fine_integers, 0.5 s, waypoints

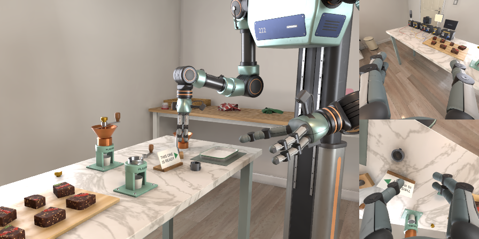R 352 -232 153, 3 5 -100, 56 83 6, 59, tips 0 -40 146, 12 36 147, -12 36 147. L 491 341 260, 92 -26 -29, -28 -96 -2, 126, tips 0 75 145, 12 -74 147, -12 -74 147. Base. Camera 959 848 422, -47 -87 -16, -88 48 1
35200,-23206,15344,9179,29872,860,5890,0,-4034,14574,1152,3566,14687,-1152,3566,14687,49105,34138,25981,23880,-3577,17729,12610,0,7515,14544,1151,-7409,14653,-1152,-7409,14653,0,0,0

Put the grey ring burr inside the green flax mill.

27738,-25930,8277,10457,29593,1,5392,0,-3530,14428,1151,3548,14640,-1151,3548,14640,49037,34132,25995,23883,-3580,17738,12610,0,7516,14544,1151,-7410,14652,-1152,-7410,14652,-4,-5,1
